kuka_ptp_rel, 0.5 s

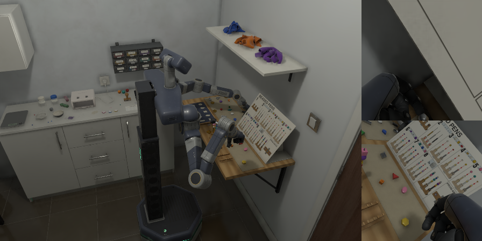R joints 91 63 -48 129 93 -101 -1, 320 -291 1066, 0 0 -100, 87 49 0, 13, tips 17 27 106, 18 66 108, 6 43 74, -10 40 66, -21 39 59. L joints 27 75 -91 48 86 -40 12, 698 151 865, -4 -24 -97, -98 18 0, 1, tips 18 -34 106, 19 -56 108, 6 -45 66, -10 -41 58, -22 -40 53. Torso joints 578. Base. Camera -297 -1358 2062, 23 79 -57, 96 -28 0

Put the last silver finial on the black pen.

R: PTP_REL {A1 -0.01, A2 0.00, A3 0.00, A4 -0.07, A5 -0.01, A6 -0.01, A7 -0.05}
L: PTP_REL {A1 12.88, A2 6.66, A3 -2.02, A4 21.90, A5 -0.63, A6 -4.60, A7 6.39}
L: GRIP(0.3)
